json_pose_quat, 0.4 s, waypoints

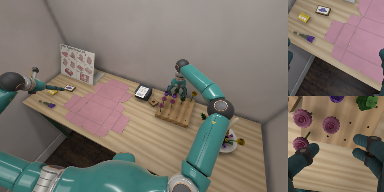R 593 -266 227, -1 -2 -100, -5 -100 2, 50, tips 0 -34 146, 12 33 147, -12 33 147. L 457 466 385, 60 23 -77, 8 -97 -23, 126, tips 0 75 145, 12 -74 147, -12 -74 147. Base. Camera 6 -117 898, 64 7 -76, 9 -100 -2
{"right": {"position": [0.593, -0.266, 0.227], "rotation": [0.011, 1.000, -0.023, -0.003], "gripper": 0.050, "thumb": [0.000, -0.034, 0.146], "index": [0.012, 0.033, 0.147], "middle": [-0.012, 0.033, 0.147]}, "left": {"position": [0.457, 0.466, 0.385], "rotation": [0.123, -0.940, 0.000, -0.319], "gripper": 0.126, "thumb": [0.000, 0.075, 0.145], "index": [0.012, -0.074, 0.147], "middle": [-0.012, -0.074, 0.147]}, "base": [0.000, 0.000, 0.000]}

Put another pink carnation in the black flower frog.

{"right": {"position": [0.607, -0.255, 0.216], "rotation": [0.002, 0.999, -0.036, -0.004], "thumb": [0.000, -0.033, 0.146], "index": [0.012, 0.033, 0.146], "middle": [-0.012, 0.034, 0.147]}, "left": {"position": [0.456, 0.465, 0.386], "rotation": [0.123, -0.940, 0.001, -0.319]}}
